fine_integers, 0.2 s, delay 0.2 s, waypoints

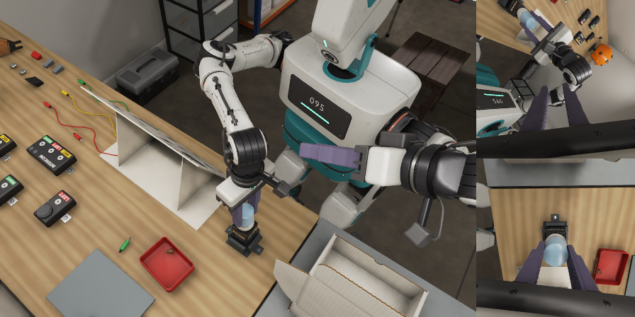R 460 79 150, 0 0 -100, 100 6 1, 40. L 395 177 440, 9 -84 -53, 83 -23 50, 28. Base. Camera 733 377 919, -39 -45 -80, -76 65 0
45973,7914,15032,21490,22898,89,4024,39487,17708,43989,18841,10814,-4840,2789,0,0,0

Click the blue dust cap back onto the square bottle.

45965,7899,13036,21461,22952,72,61,39620,17701,43954,18905,10819,-4833,2789,-16,2,4
